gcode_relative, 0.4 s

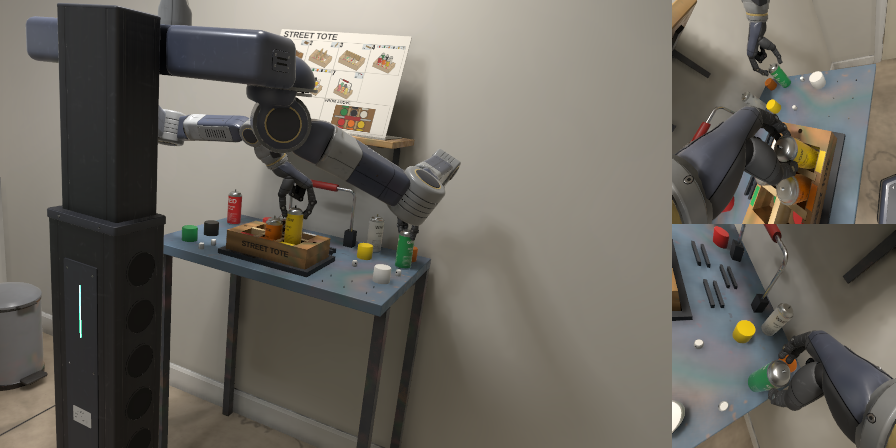R 614 -333 106, 0 0 -100, 76 65 0, 50, tips 15 14 124, 24 79 125, 6 79 125, -10 40 66, -21 40 59. L 410 -80 145, -1 0 -100, -71 70 0, 37, tips 15 -20 124, 24 -72 125, 6 -72 125, -10 -42 56, -22 -42 51. Base. Camera -727 -706 460, 88 39 -25, 43 -90 11

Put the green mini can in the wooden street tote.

T1 G91 G1 X0.2 Y0.4 Z-8.5 A0.0 B0.0 C0.0 S36.5
T1 M100 (thumb) 0.1 4.8 0.0
T1 M100 (index) 0.0 -6.3 0.0
T1 M100 (middle) 0.0 -6.5 0.0
T2 G91 G1 X-0.1 Y-0.4 Z-36.7 A0.0 B0.0 C0.0 S22.5
T2 M100 (thumb) -1.4 12.5 4.7
T2 M100 (index) 1.2 -6.8 1.5
T2 M100 (middle) 0.1 -6.7 2.2
